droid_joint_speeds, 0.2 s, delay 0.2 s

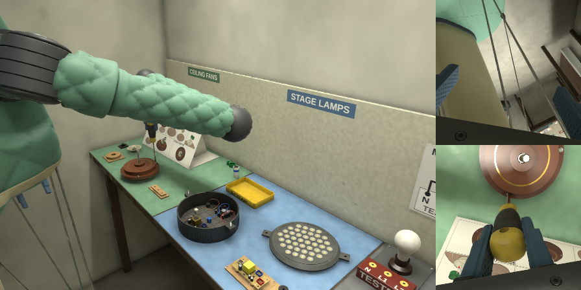R joints 62 30 -75 112 68 -99 67, 652 -2 205, -1 0 -100, -18 98 0, 31. L joints -42 33 6 131 71 -85 42, 244 278 -8, -16 -65 -74, 51 -70 50, 110. Torso joints 869. Base. Camera -295 -895 679, 79 46 -41, 50 -87 -2

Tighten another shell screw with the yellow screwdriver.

[-0.22, -0.06, 0.27, 0.02, -0.15, -0.17, 2.01, 0.80, 0.00, 0.00, 0.00, 0.00, 0.00, 0.00, 0.00, 0.00, -0.003, 0.000, 0.000, 0.00]
